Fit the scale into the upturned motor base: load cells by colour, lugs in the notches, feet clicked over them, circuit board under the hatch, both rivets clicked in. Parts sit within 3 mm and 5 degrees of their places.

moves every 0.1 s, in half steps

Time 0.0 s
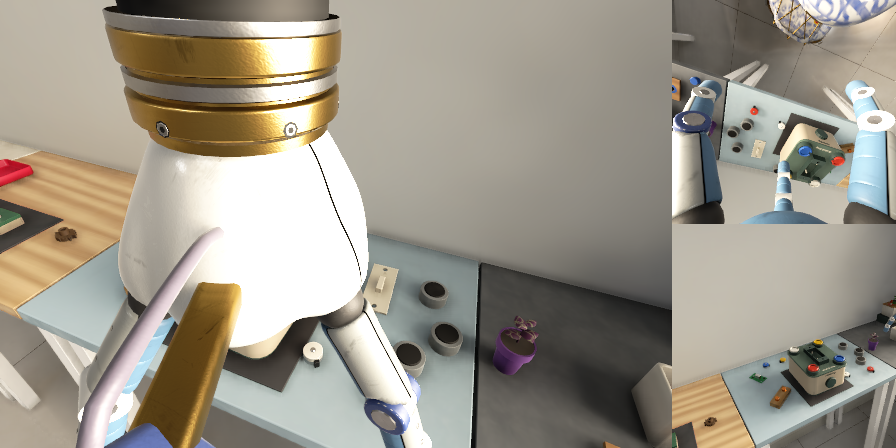C535 R491547275500600500413500550142t500418647i571541647m429541647e462475200

hold
B502503500
B507509500
B515518500
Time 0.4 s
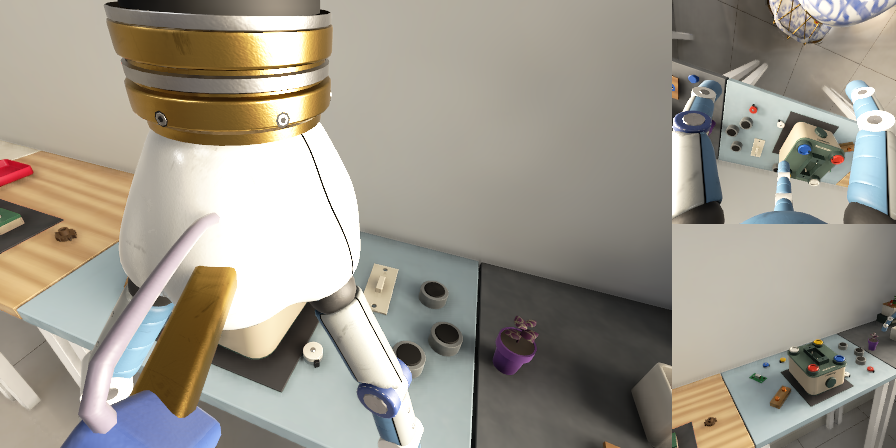C535 R490547278500600500413500550142t500418647i571541647m429541647e461475202

B522528500
B528536500
B533541500
B536546501
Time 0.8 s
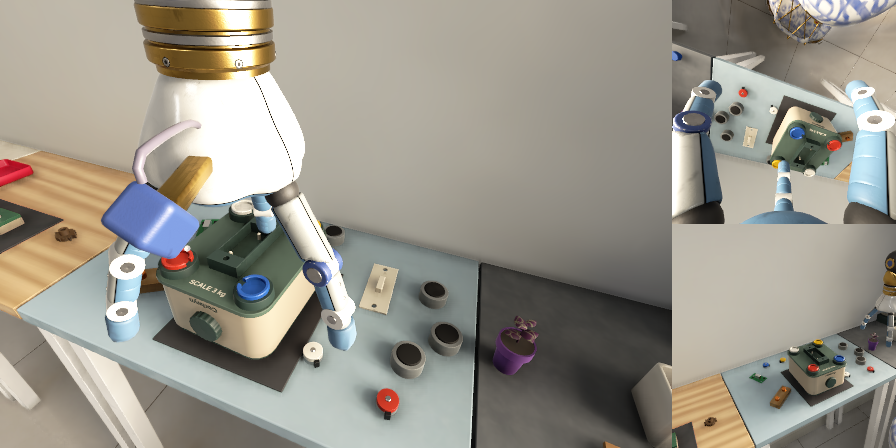C535 R483547298500600500413500550142t500418647i571541647m429541647e454475220

B538549501
B539550500
B539548500
B537546500
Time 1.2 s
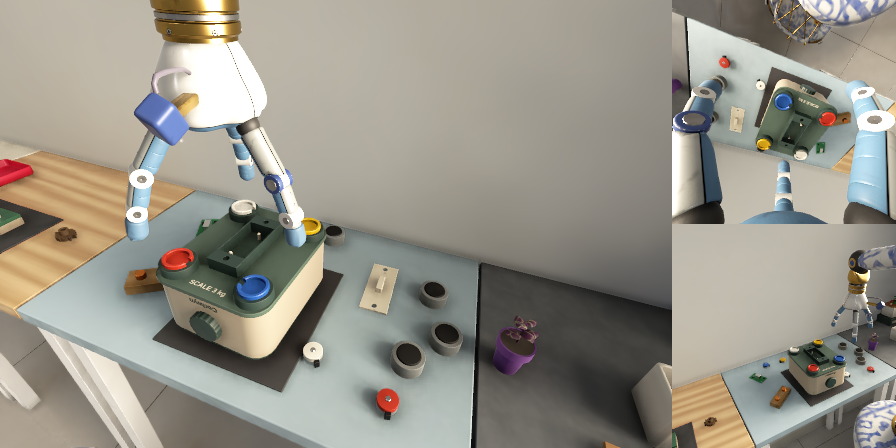C535 R472547325500600500413500550142t500418647i571541647m429541647e444475246

B533542500
B528536500
B523529500
B516520500
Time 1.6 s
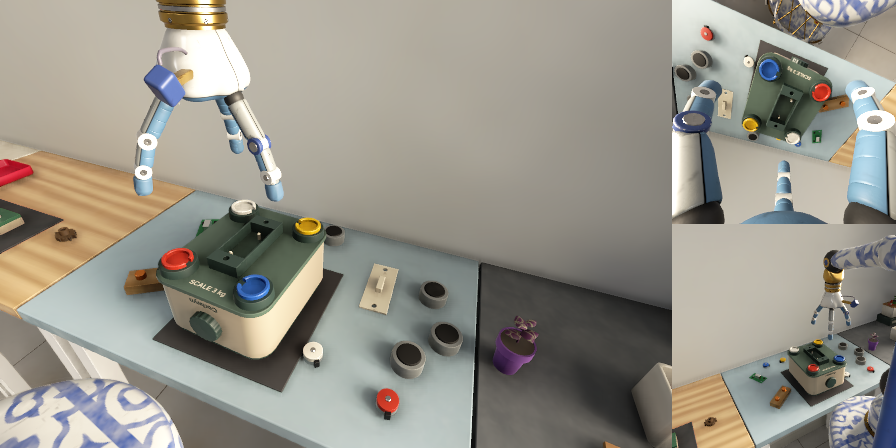C535 R465547342500600500413500550142t500418647i571541647m429541647e436475266

B509511500
hold
hold
hold
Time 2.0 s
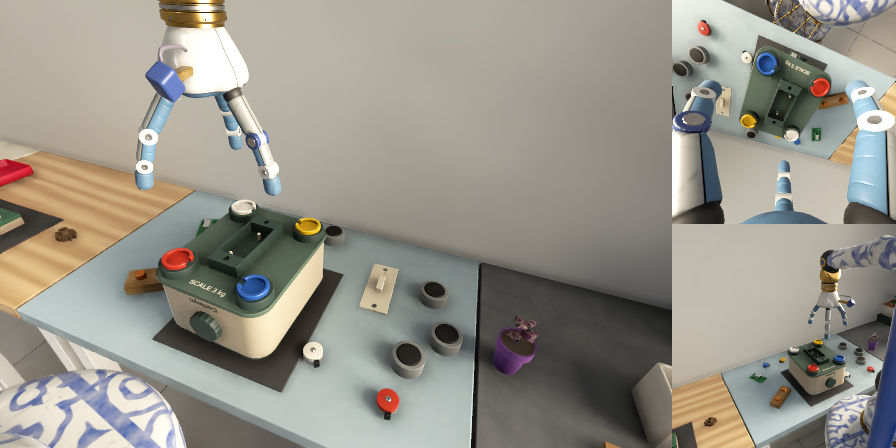C535 R464547344500600500413500550142t500418647i571541647m429541647e435475269

hold
hold
hold
R513500493t500502500i498499500m502499500
R527500486t500508500i493496500m507496500
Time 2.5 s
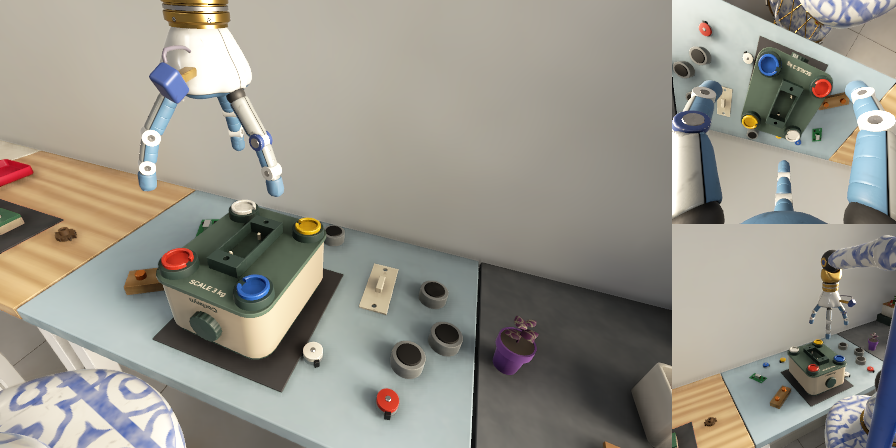C535 R466547343500600500413500550142t500420647i569540647m431540647e435475269

R538500479t500512500i490494500m510494500
R542502475t500511500i491495500m509495500
R546504473t500508500i491495500m509495500
R546504473500498500500t500506500i491495500m509495500
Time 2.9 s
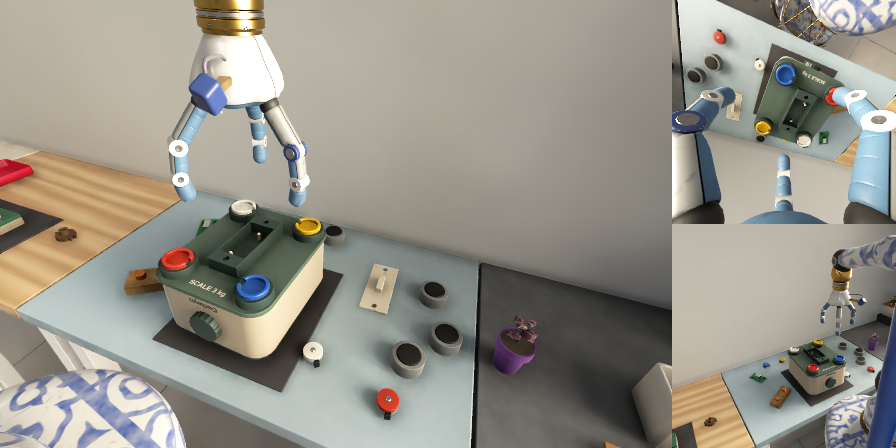C535 R476548338499600500413499550117t500433647i557533647m443533647e435475268

R546506473t500505500i491495500m509495500
R546508473t500505500i491495500m509495500
R546510475t500507500i491495500m509495500
R544512475t500508500i491495500m509494500
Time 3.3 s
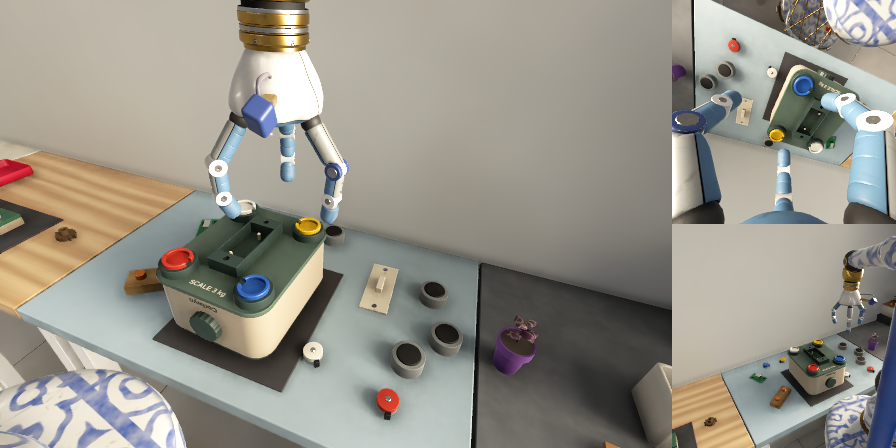C535 R486550332499600501413499549095t500441647i546527647m454527647e437475269

R544514475t500508500i490494500m510494500
R544516475498498498500t500508500i490494500m510494500
R544518475t500508500i490494500m510494500
R542520477t500508500i489494500m511494500
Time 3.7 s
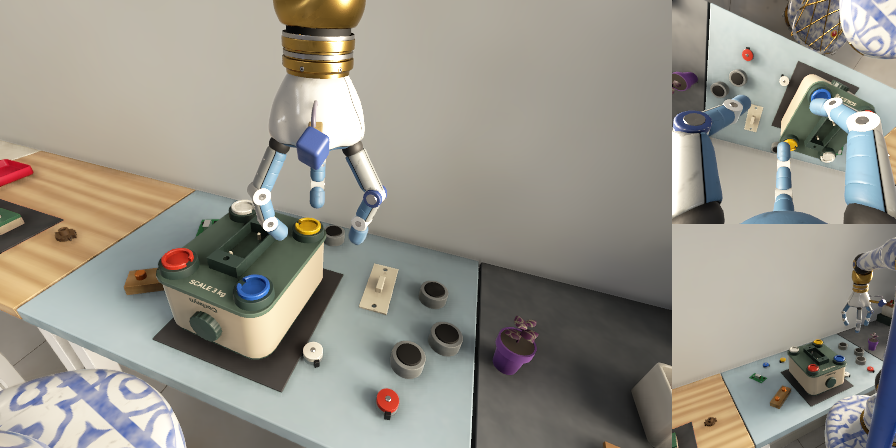C535 R496554327500600500412500548070t500451647i535520647m465520647e438475271

R540524477t500510500i489494500m511494500
R540528477t500512499i495497499m505497499
R538530479t500512499i495497499m505497499
R536532481t500509500i499499500m501499500
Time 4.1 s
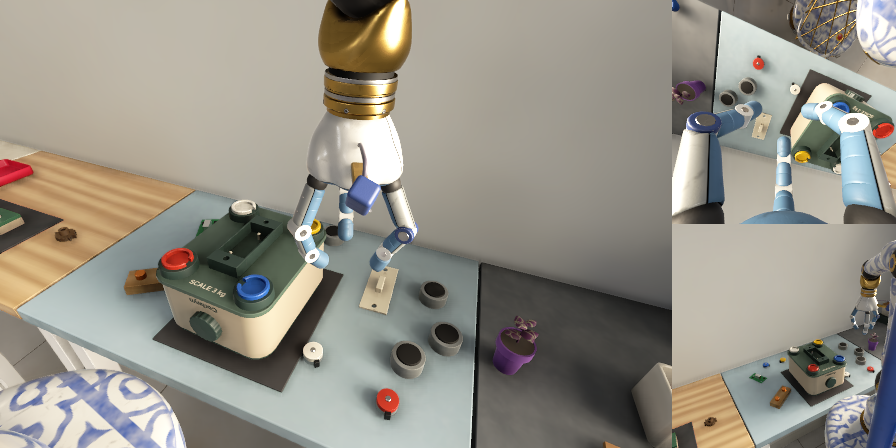C535 R505560322500600500412500548048t500465646i526515646m474515646e441476276

R534534480t500504499i490494497m510494497
R533536482500498498500t500501500i499499500m501500500
R529540484t500502500i499499500m501499500
R527542484t500511497i491495496m509495496
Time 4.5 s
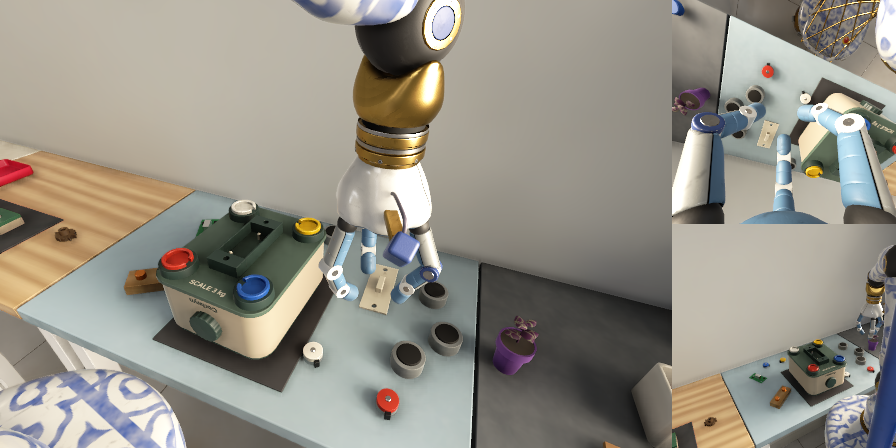C535 R512569318500600500412500547040t500469646i523513646m477513646e445477281

R525544486t500501501i502501501m498501501
R523544488500500500500t500501500i500500501m500500501
R519546489t500497502i506504503m494504503
R517548489i504502501
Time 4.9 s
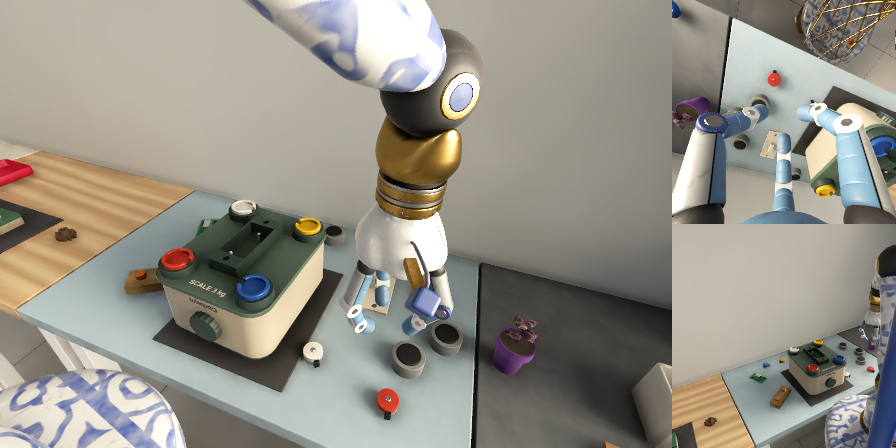C535 R517580315500600500412500547039t500471646i523513647m477513647e450479287

R515548489m497502500
R515550493500498498500
R511552493
R508550495e522516528
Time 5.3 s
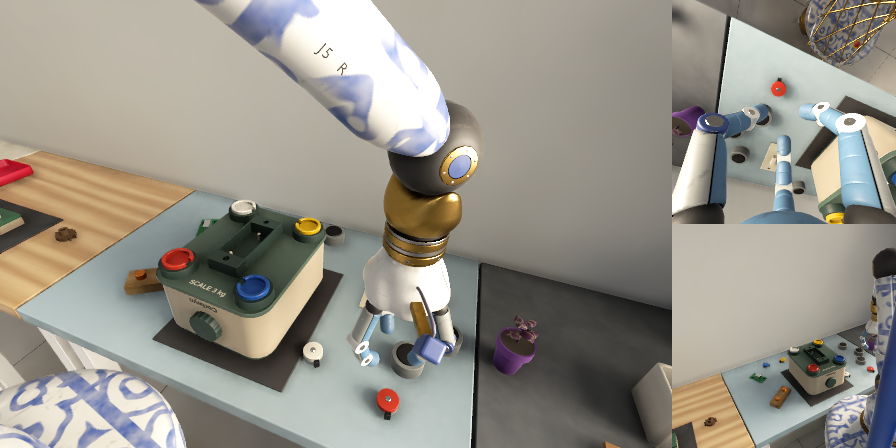C535 R520591314500600500412500547042t500471647i525514647m475514646e456482292

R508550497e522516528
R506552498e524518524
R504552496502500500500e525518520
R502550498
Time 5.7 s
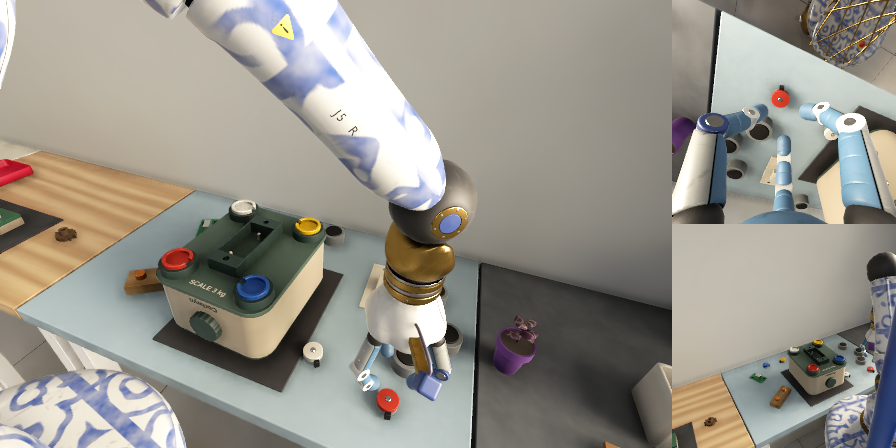C535 R521603313500600500411500546042t500471647i525514647m475515646e461486298

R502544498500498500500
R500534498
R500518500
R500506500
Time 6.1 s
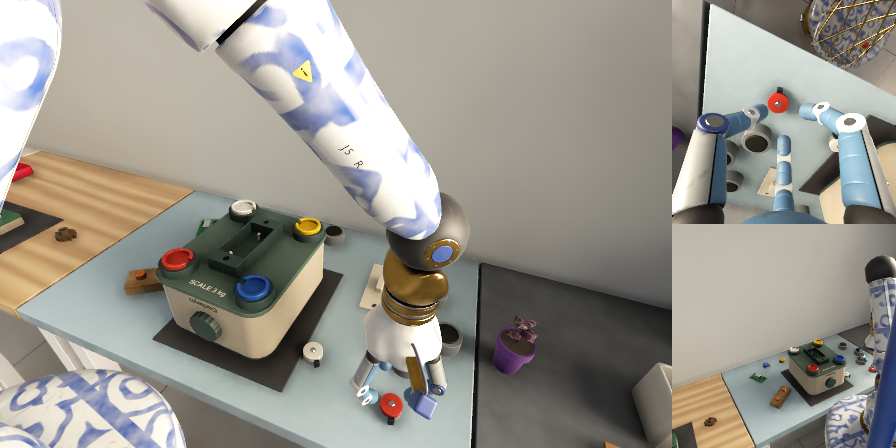C535 R521609313500600500411500546042t500471647i525514647m475515646e465489300

hold
hold
hold
R509498489500506500500
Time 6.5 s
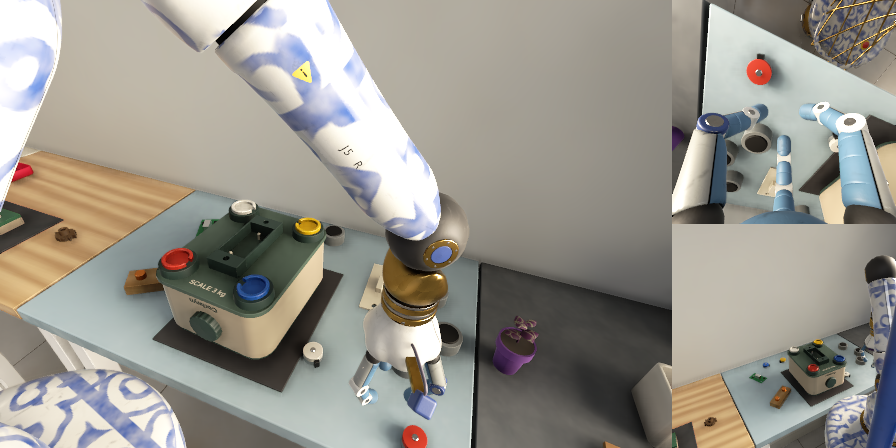C535 R521609313500600500411500546042t500471647i525514647m475515646e465489300

R518500473500514500500
R527502458500516500500
R534502450500514500500
R531506458500514500500
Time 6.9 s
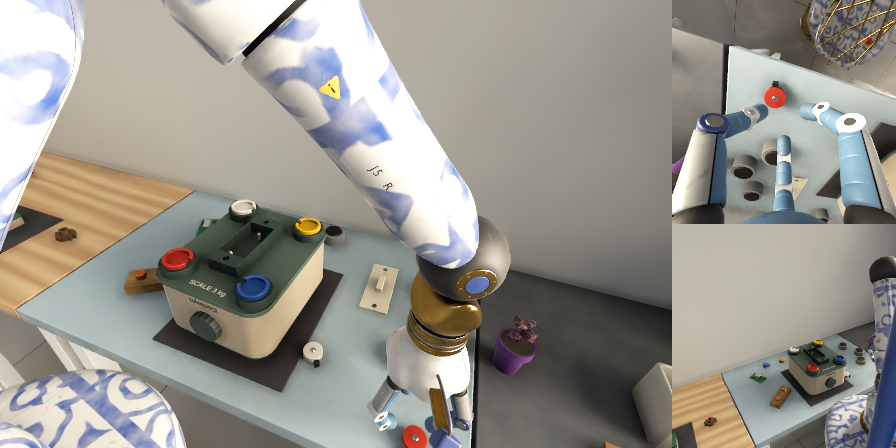C535 R528610304500600500417499556042t500471647i525514647m475515646e469490298

R520512469500514498500
R509508485500510498500
R502502496
hold
hold
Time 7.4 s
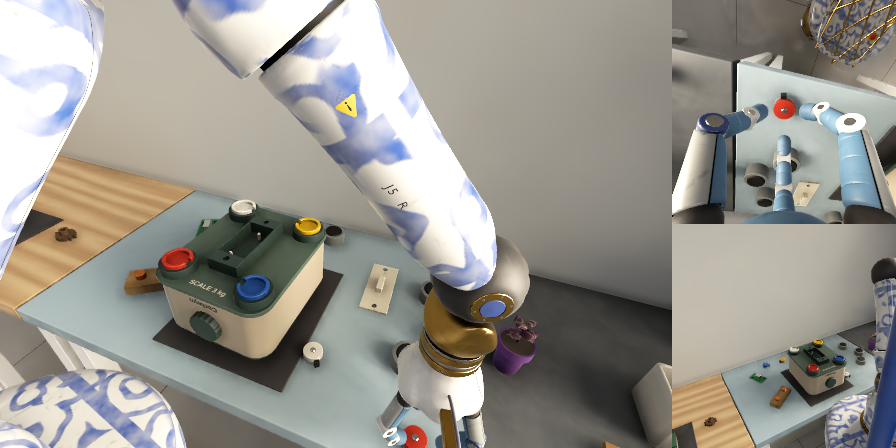C535 R530611301500600500421500561042t500471647i525514647m475515646e472491298

R500512500
R500526500
R500530500
R500528500
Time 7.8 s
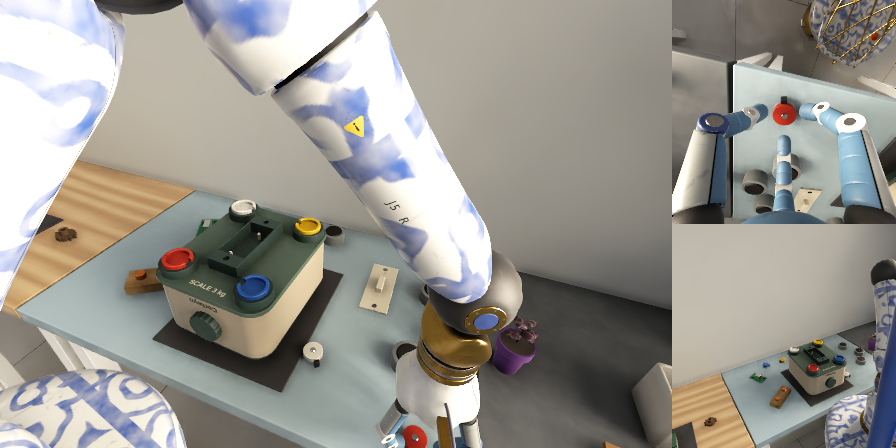C535 R530616301500600500421500561042t500471647i525514647m475515646e474493299

R500522500
R500514500t500504500i497499500m502499500
R500508500t500506500i495498500m504498500
R500506500t500506500i495498500
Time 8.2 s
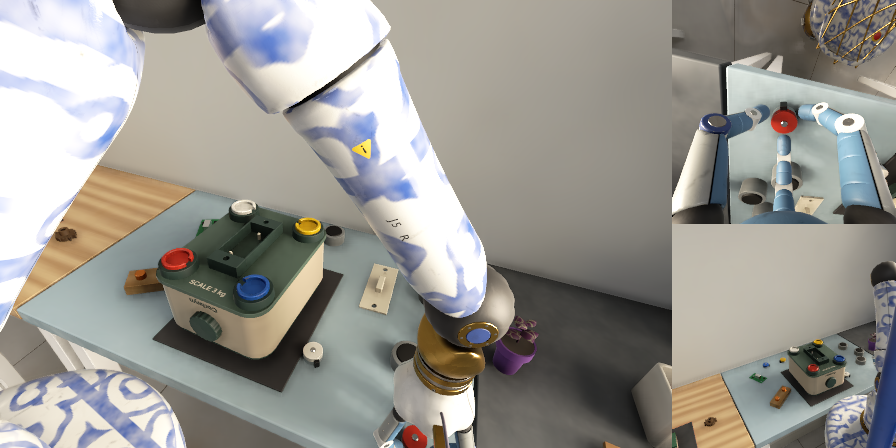C535 R530619301500600500421500561038t500474647i523513647m476514646e477495299

Rt500506500i495497500m504498500
Ri496497500m504498500
Ri497498500m504498500
Rt500503499i497498499m501499500
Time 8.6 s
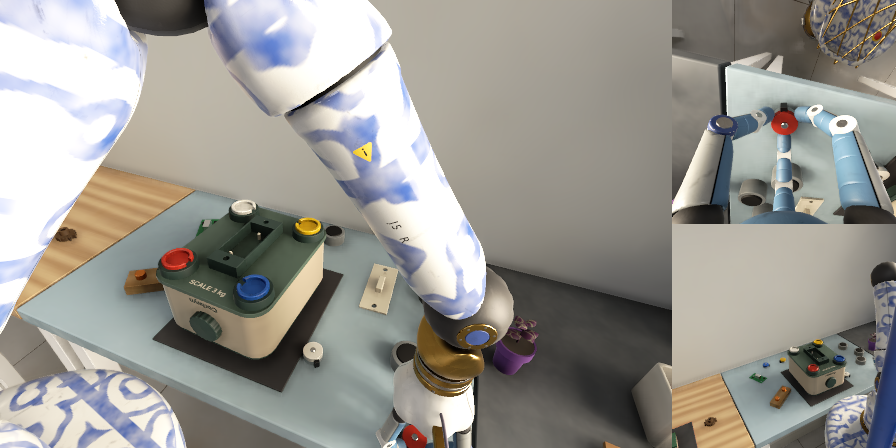C535 R530620301500600500421500561029t500479647i519511647m480512647e477495299

R500498500t500506497i493496496m505497497
R500490500t500509496i489493494m509494495
R500478500500498500500t500509496i489493494m511494495e486492503
R498458500500488500500
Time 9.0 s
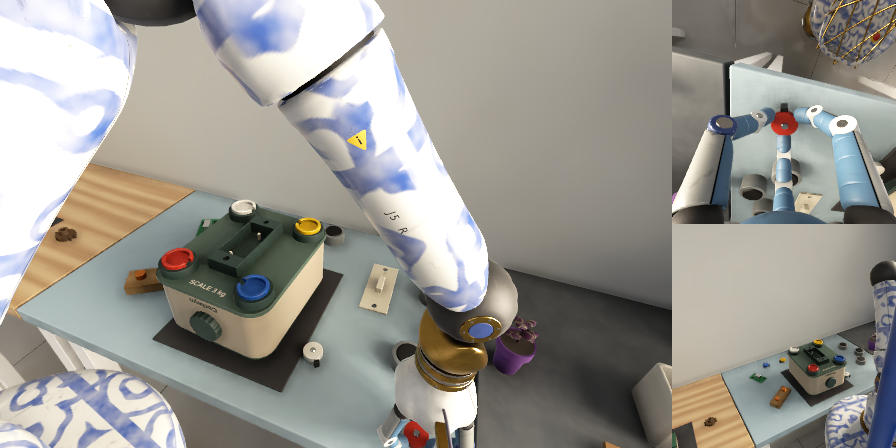C535 R530616301500600500419500559027t500480646i518511646m481511646e475494300

R494440504500478500500
R481422511500474500500
R467408518500472500500
R452410526498470502500
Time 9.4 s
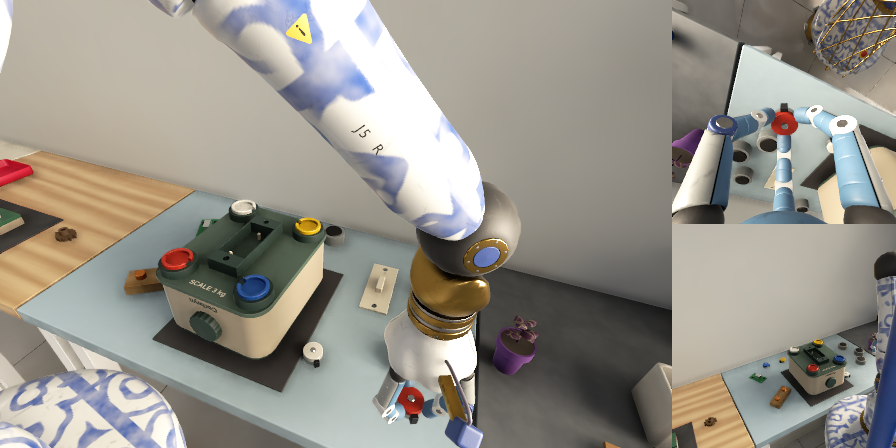C535 R524598304501600501409501541027t500480646i518511646m481511646e464486293

R439420534498470502500
R427432541500470502500
R418442546500468502500
R412454550500468502500
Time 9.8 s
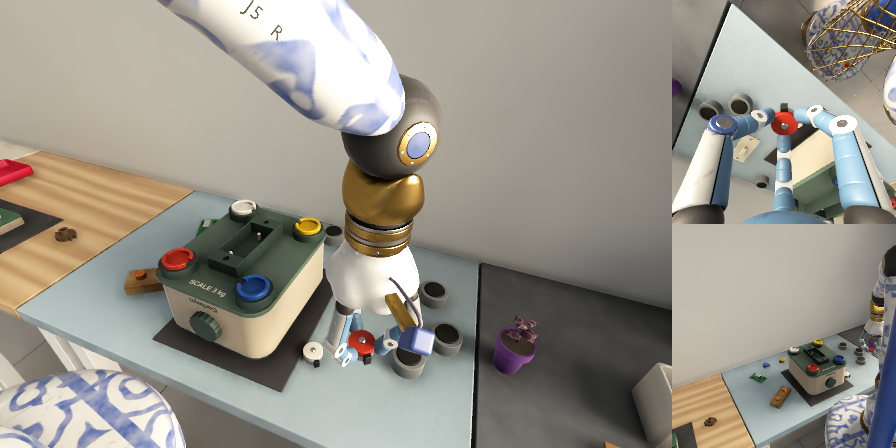C535 R508584313501600500402501519027t500480646i518511646m481511646e448478283

R410462549500470502500
R408468551500470502500
R406474553500470502500
R404480553500468502500
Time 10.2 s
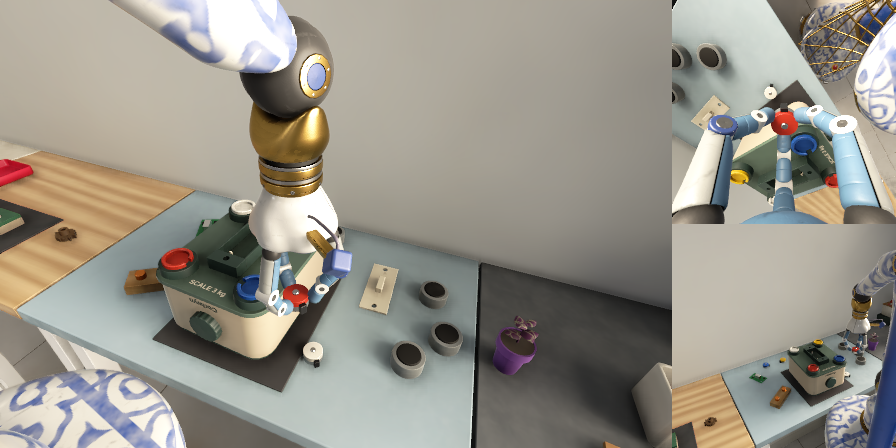C535 R487577324501600500400501495027t500480646i518511646m481511646e439475273

R404484553500468502500
R402488553500470502500
R402490555502470502500
R402492555502470502500
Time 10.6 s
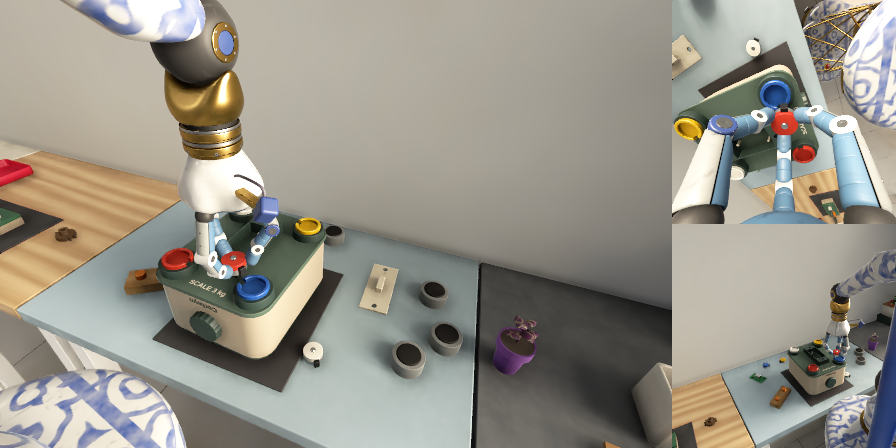C535 R466575335501600500404501472027t500480646i518511646m481511646e435475269

R404494553500470502500
R412498548500468502500
R425500542502468504500
R443500532502472504500
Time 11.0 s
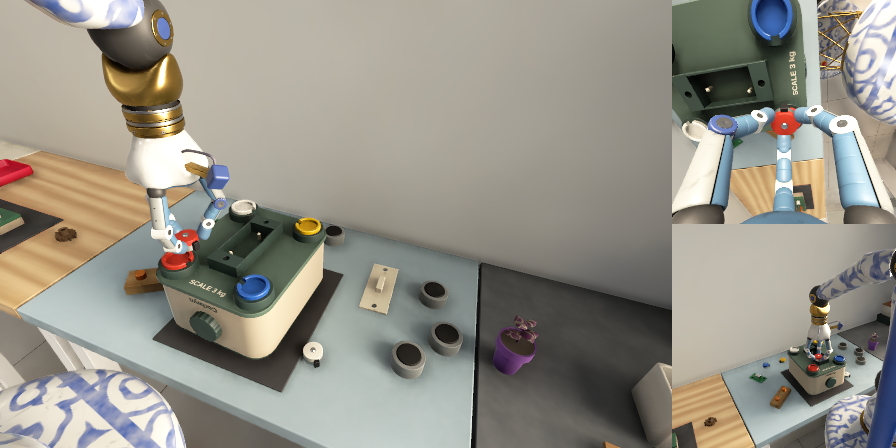C535 R448574345501600500413501450027t500480646i518511646m481511646e434475273

R462500521500476502500
R481500511500486502500
hold
hold
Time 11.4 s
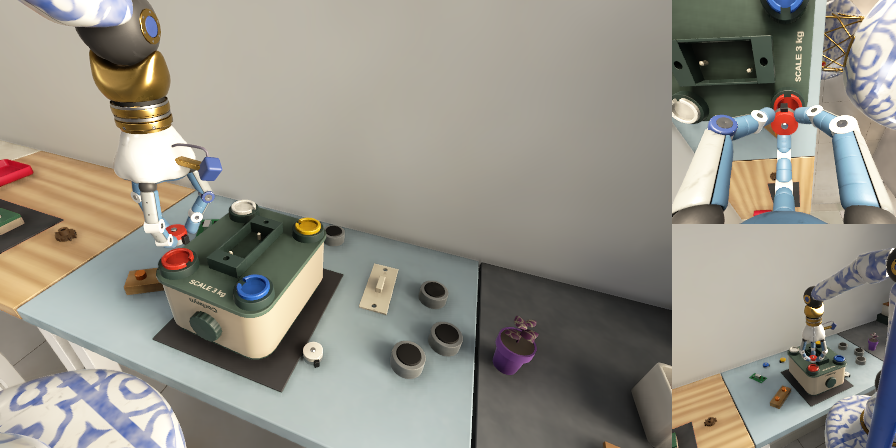C535 R444574347500600500418500443027t500480646i518511646m481511646e434475275

R496510498
R494522496
R494524496
R496524496500498500500
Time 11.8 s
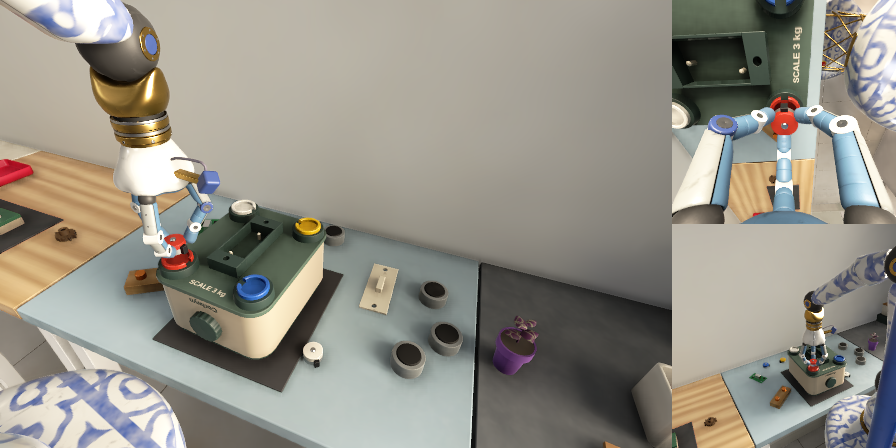C535 R443579346500600500418500443027t500480646i518511646m481511646e434475276

R498520500
R500516500
R500512500
R500508500t500507498i493494497m508496497
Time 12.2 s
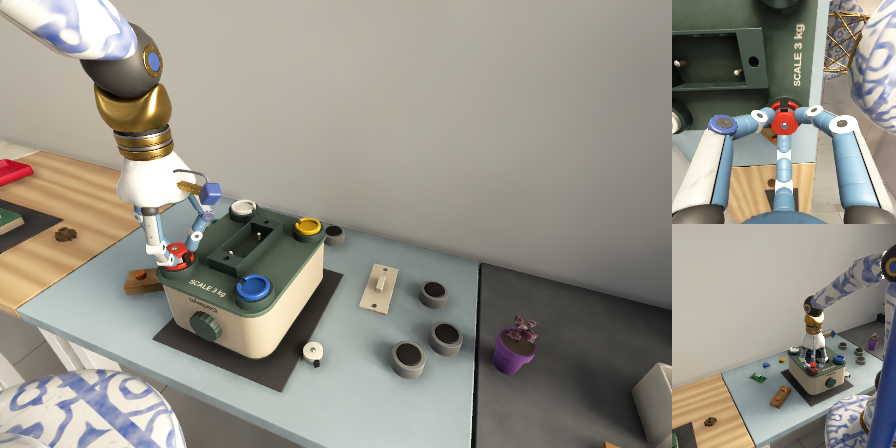C535 R443582346500600500418500442027t500480646i518511646m481511646e434476278

R500504500t500502499i497498499m503499499
Rt500499500i500501500m499500500
Rt500499500i501501500m499501500
R500500500t500498500i501501500m498501500
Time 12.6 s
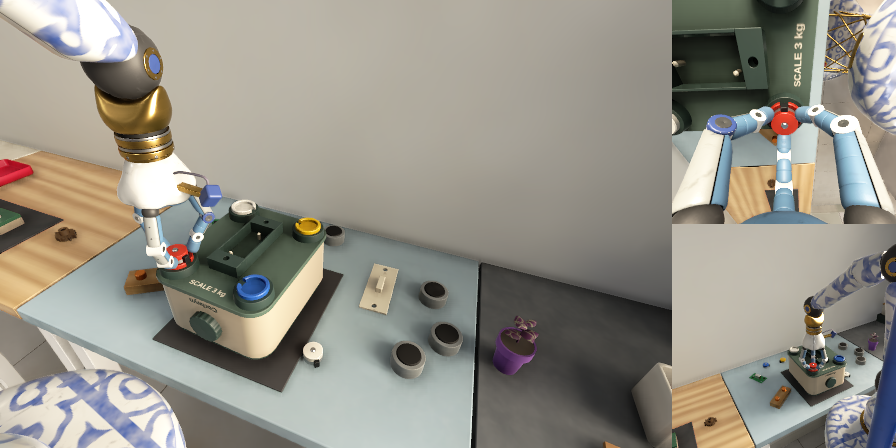C535 R443582346500600500418500442030t500478647i520512647m479512646e434476278

Rt500498500i502501500m498501500
Rt500496500i503502500m497502500
Rt500496500
Ri502501500m499500500
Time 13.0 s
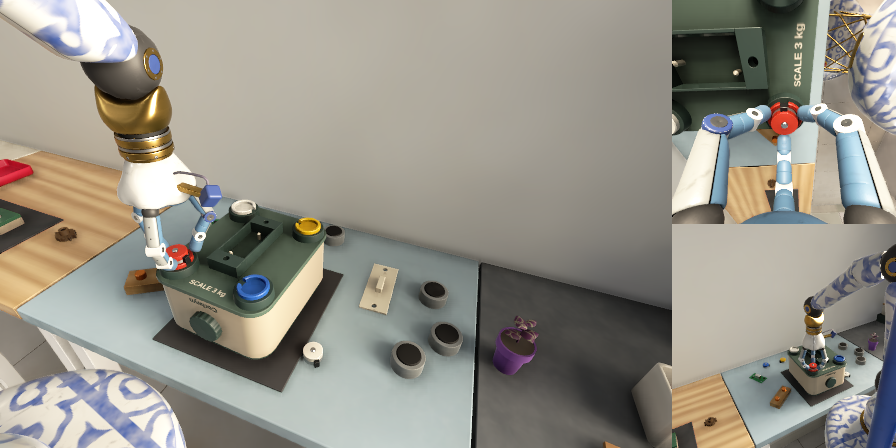C535 R443583346500600500418500442038t500473647i523514647m476514646e434476278

Rt500498500
Ri501500500
hold
Rm500500501
hold
Rm500501500
R500498500
R500486500
R504472498500502500500t500498500i502501500m498501500
